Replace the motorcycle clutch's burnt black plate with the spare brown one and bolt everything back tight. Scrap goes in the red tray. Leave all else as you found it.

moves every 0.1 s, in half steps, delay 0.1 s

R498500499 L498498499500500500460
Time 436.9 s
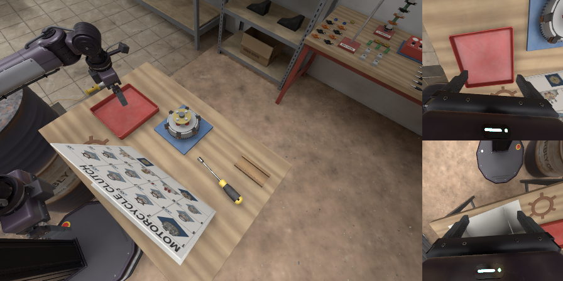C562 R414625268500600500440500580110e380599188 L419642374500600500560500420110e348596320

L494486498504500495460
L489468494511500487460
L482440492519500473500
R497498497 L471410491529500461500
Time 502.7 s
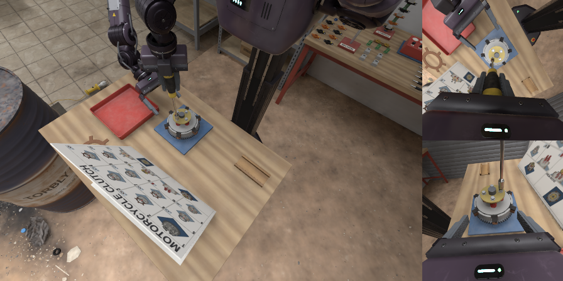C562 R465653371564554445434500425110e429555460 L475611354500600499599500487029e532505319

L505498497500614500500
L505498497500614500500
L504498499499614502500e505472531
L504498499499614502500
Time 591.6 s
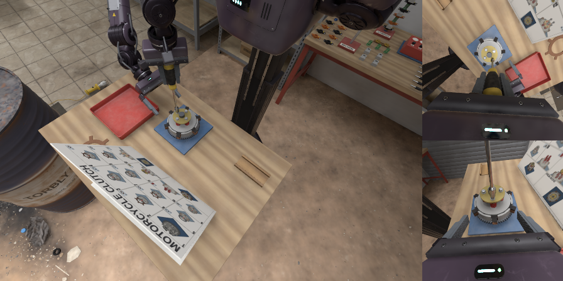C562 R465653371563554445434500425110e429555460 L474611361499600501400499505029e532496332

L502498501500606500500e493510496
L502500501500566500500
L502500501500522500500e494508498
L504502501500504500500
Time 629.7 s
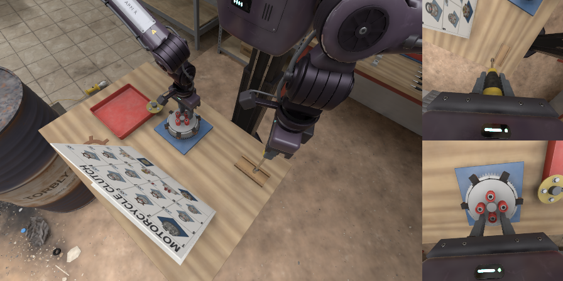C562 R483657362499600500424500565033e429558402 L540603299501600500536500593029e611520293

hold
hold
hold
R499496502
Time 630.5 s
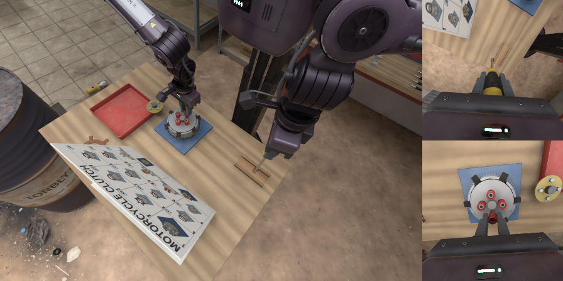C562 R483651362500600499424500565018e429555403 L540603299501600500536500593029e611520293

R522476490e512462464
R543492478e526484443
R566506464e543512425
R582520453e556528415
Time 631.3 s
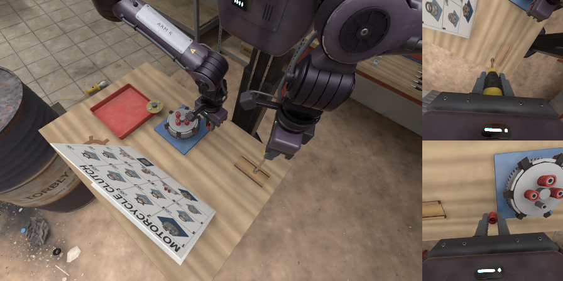C562 R508660348499600501424499565018e446559378 L540603299501600500536500593029e611520293

R512570495e520554502
R499548502
R497524503
hold
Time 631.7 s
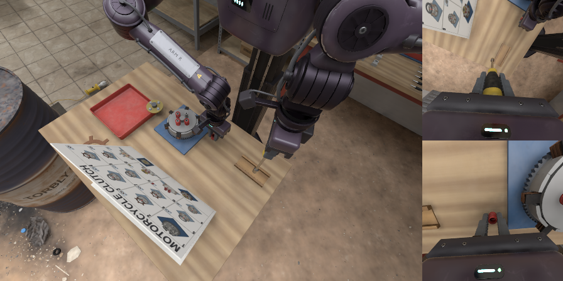C562 R510674346500600500424499565018e452570376 L540603299501600500536500593029e611519293

hold
hold
R499500504
hold
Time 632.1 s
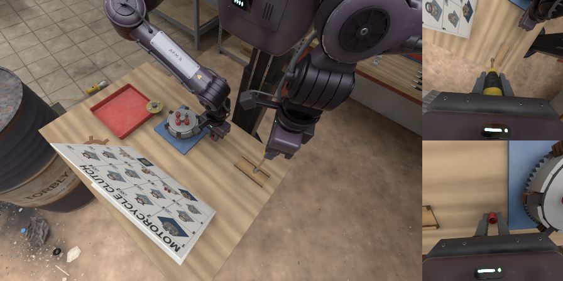C562 R510674346500600500424500565018e452570376 L540603299501600500536500593029e611519293

R498500506
hold
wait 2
R499500502500500500514
hold
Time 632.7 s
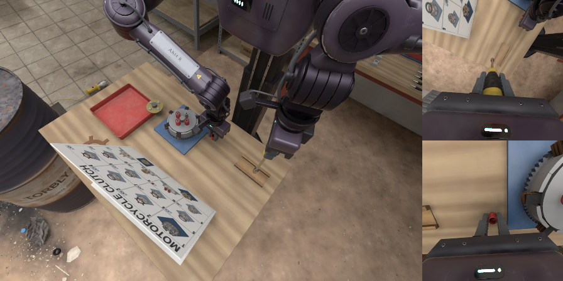C562 R510674346500600500424500565018e452570376 L540603299501600500536500593029e611519293

hold
hold
hold
hold
R501490504
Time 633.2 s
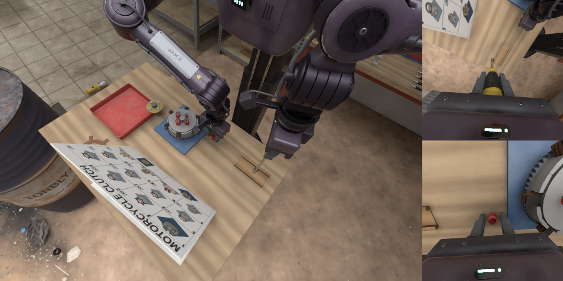C562 R510674346500600500424500565032e452570376 L540603299501600500536500593029e611519293

R501474504
R497448501
R495418503
R479412506e472434504
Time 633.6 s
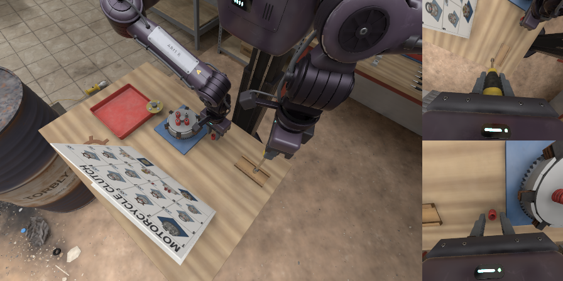C562 R510666346500600500424500565032e449565377 L540603299501600500536500593029e611519293

R450422511e461422517
R425446518e447436542
R409474523e440462563
R400492525e444474570
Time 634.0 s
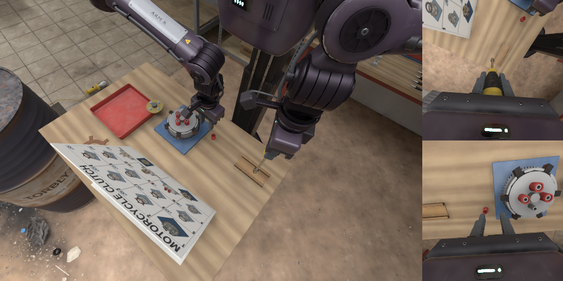C562 R500652348499600500424500565032e442553381 L540603299501600500536500593029e611519293

R398498522
R417500517
R441500515e473502550
R466498508
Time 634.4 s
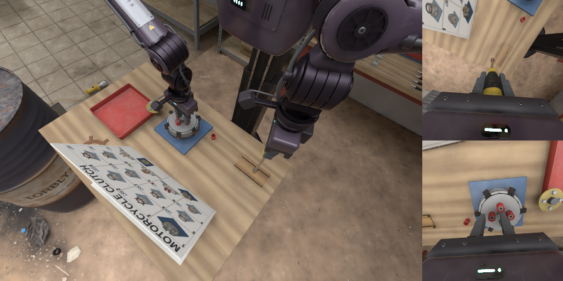C562 R479651352500600500424500565032e431548397 L540603299501600500536500593029e611520293

R488498505
hold
hold
R499516502
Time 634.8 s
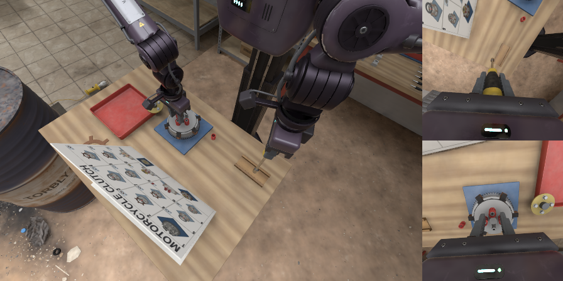C562 R475651353500600500424500565032e429549401 L540603299501600500536500593029e611520293

R499530502
R501532504
R499526504500500500467
R499514502
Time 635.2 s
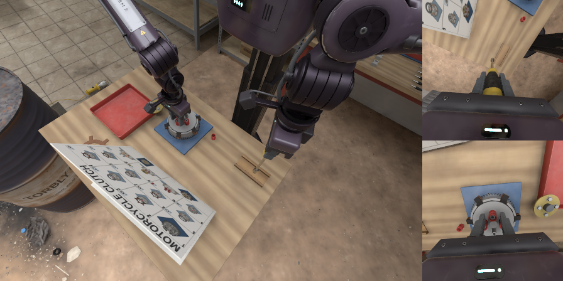C562 R475657353500600500424499565032e430552400 L540603299501600500536500593029e611520293

R501504503
hold
hold
hold
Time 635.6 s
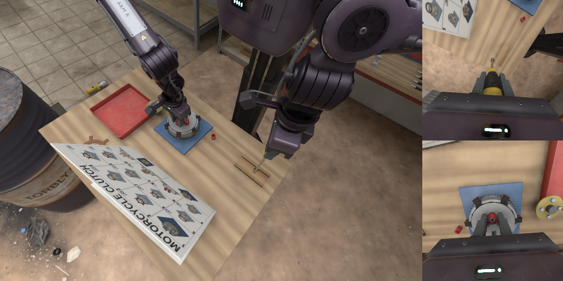C562 R475658353500600500424499565019e430553399 L540603299501600500536500593029e611520293

R499494502
R499474502
R501454503
R501452503
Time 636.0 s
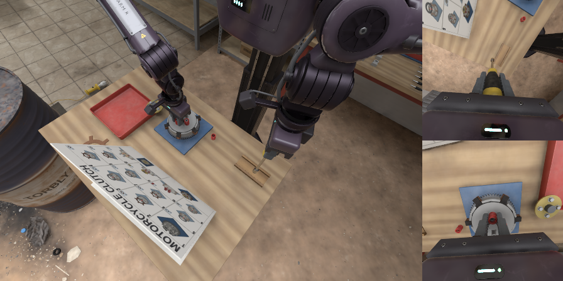C562 R475654353500600500424500565018e429550400 L540603299501600500536500593029e611520293

R506460500
R523478493
R544494480
R569506468
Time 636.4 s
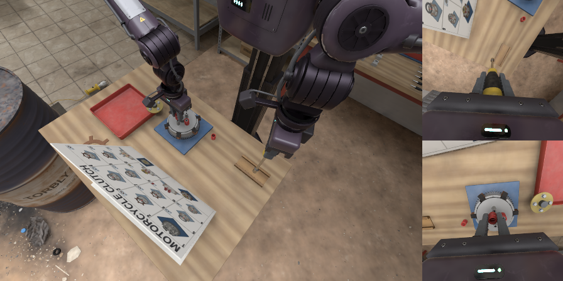C562 R477647352500600500424500565018e429548399 L540603299501600500536500593029e611520293

R587518458
R592546456e564540418
R584574460e569552428
R562588471e560556450
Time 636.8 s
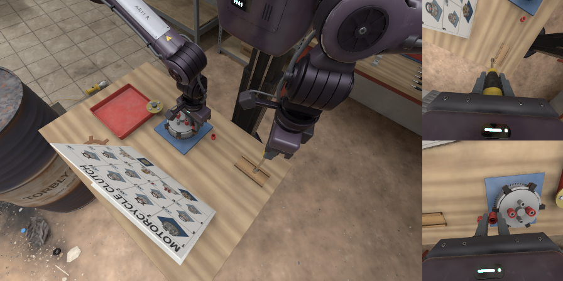C562 R494653343500600501424499565018e440554383 L540603299501600500536500593029e611520293

R536588486
R514570496
R501548503
R497522503
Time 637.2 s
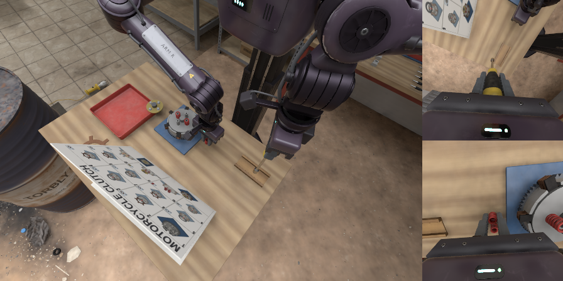C562 R504672339500600501424499565018e451566375 L540603299501600500536500593029e611519293

R499506504
hold
hold
R499500502500500500514
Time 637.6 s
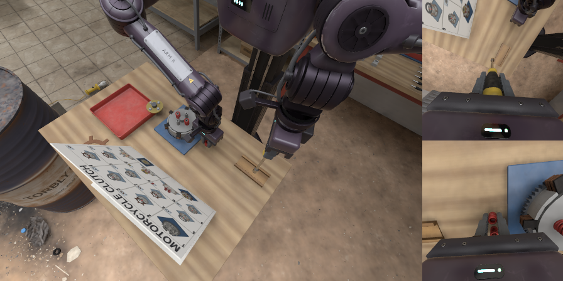C562 R504674339500600500424500565018e452567375 L540603299501600500536500593029e611519293

hold
hold
hold
hold
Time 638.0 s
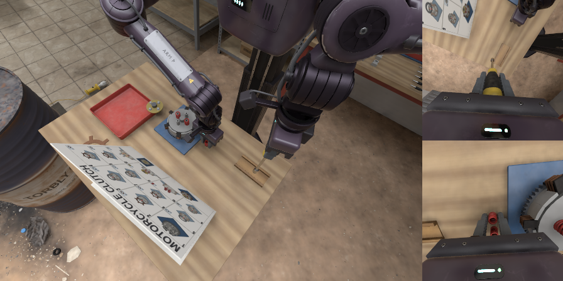C562 R504674339500600500424500565032e452567375 L540603299501600500536500593029e611519293

hold
R499494504
R499478504
R499456502
R499426504500496500500
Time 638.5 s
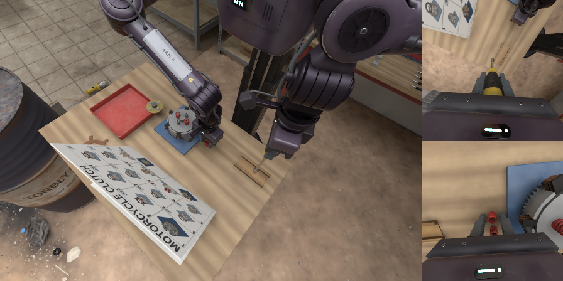C562 R503671339500600500424499565032e450564376 L540603299501600500536500593029e611519293

R496406507500486500500
R482416515500460500500
R471440526500434500500e469438519
R461468531500418500500e472446522
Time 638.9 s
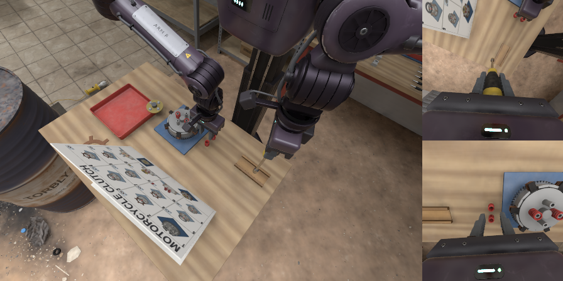C562 R501653341500600500412500548032e444552378 L540603299501600500536500593029e611519293

R458490533500410500500
R457498535502406501500
R457498535502404501500
R458500533500406500500
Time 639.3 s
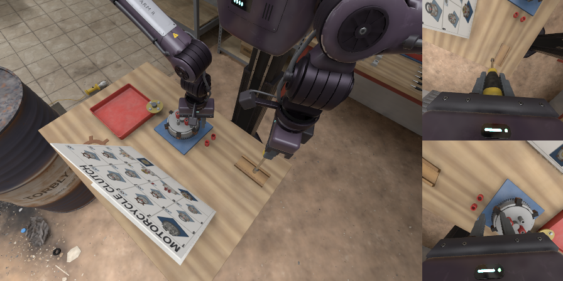C562 R492651348499600500402499481032e439544384 L540603299501600500536500593029e611519293

R461500531501410498500
R469498526501428498500
R479498519500452500500e494480513
R490500512500476500500e499486504
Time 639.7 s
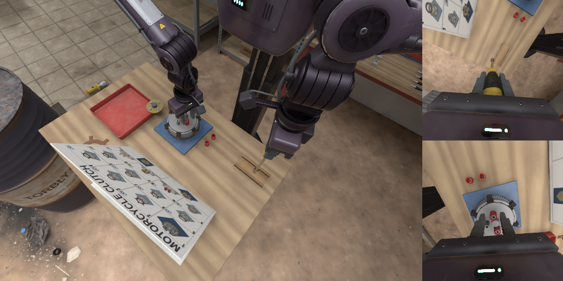C562 R484651353500600500430500429032e435538389 L540603299501600500536500593029e611520293

hold
R499498502
hold
R499500502
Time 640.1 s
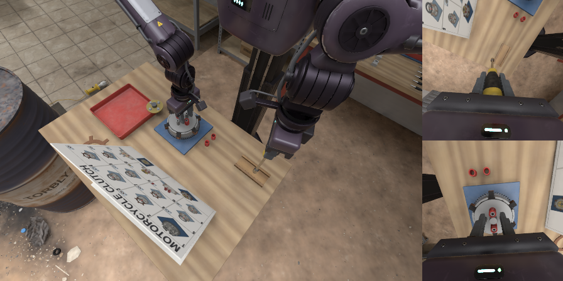C562 R483651354500600500435500424032e435537389 L540603299501600500536500593029e611519293

R499514502
R501528504
R501532504
R501526503500500500467
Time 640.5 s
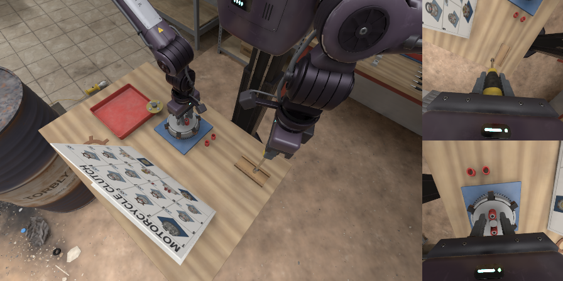C562 R483656354500600500434500425032e436541388 L540603299501600500536500593029e611519293

R499514502
hold
hold
hold
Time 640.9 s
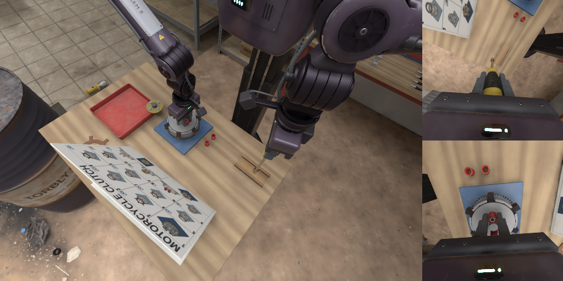C562 R483658354500600501434500424019e436542388 L540603299501600500536500593029e611519293

hold
R499496502
R499476502
R501454503
R501450503
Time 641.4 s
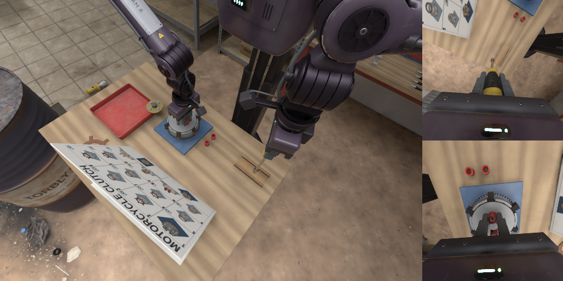C562 R483656354500600500434500425018e436541388 L540603299501600500536500593029e611519293

R503460499
R505478478
R510494455
R514506429
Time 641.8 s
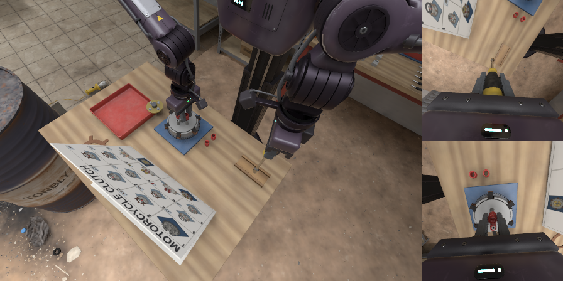C562 R484647352500600500434500425018e436536389 L540603299501600500536500593029e611519293

R520518410
R522548404
R520574410
R514586437
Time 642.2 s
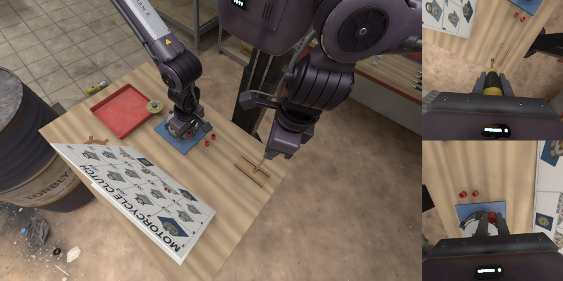C562 R488655330500600501434501425018e449545373 L540603299501600500536500593029e611519293

R507586466
R502570488496500501500
R498548499
R497524503
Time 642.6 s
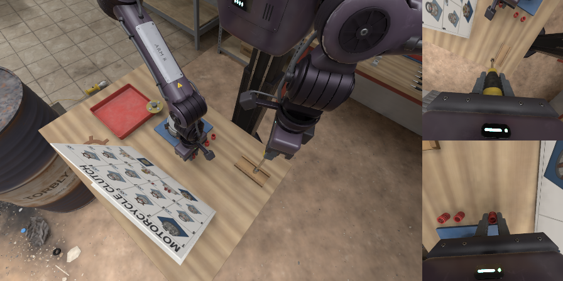C562 R490672323500600500434500425018e456556369 L540603299501600500536500593029e611519293

hold
hold
R501500503500500500514
hold
